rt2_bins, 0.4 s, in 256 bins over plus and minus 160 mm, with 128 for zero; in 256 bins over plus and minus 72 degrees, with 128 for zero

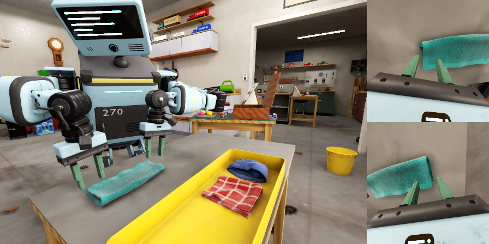R 525 -172 66, -6 11 -99, 38 -92 -12, 45. L 427 47 64, 3 -10 -99, 19 -98 10, 43. Base. Camera 1040 -161 302, -86 47 -18, 48 87 -2

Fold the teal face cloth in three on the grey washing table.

0 128 128 128 128 128 128 151 132 130 130 126 129 145 155 128 128 128
